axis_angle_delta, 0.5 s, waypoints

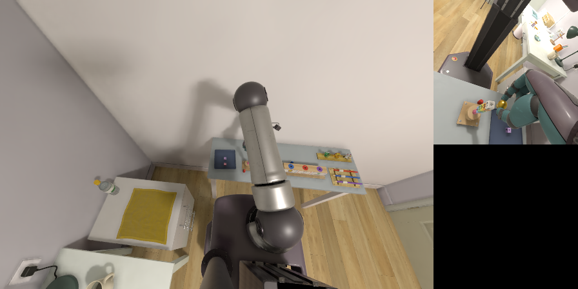R 462 0 200, 0 0 -100, -96 28 0, 6, tips 15 31 124, 16 59 125, 7 45 63, -10 43 55, -22 42 51. Base. Head 5 59. Camera 11 160 997, 52 5 -85, 9 -100 0

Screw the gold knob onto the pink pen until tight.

position: -0.4 -1.1 -0.8; rotation: -0.96 -0.03 -0.27 0.1; gripper: 0.0; thumb: 0.2 1.9 -0.7; index: 0.3 -1.7 -0.7; middle: 0.0 0.0 0.0; ring: 0.0 0.0 0.0; little: 0.0 0.0 0.0
base: 0.0 0.0 0.0
